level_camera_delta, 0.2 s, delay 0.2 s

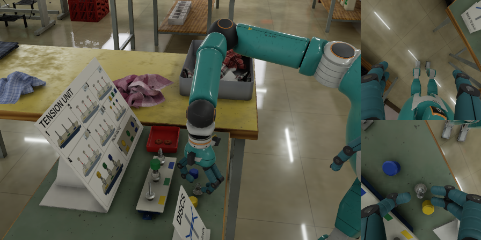R 53 707 804, 0 100 0, 78 0 -62, 35, tips 0 -27 129, 12 26 130, -12 26 130. L 350 450 517, 0 100 0, -63 0 77, 126, tips 0 75 145, 12 -74 147, -12 -74 147. Camera 734, 0 52 85, 100 0 0

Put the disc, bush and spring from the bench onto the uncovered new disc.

R500526501500500500500t500499500i500500500m500501500 L500500500
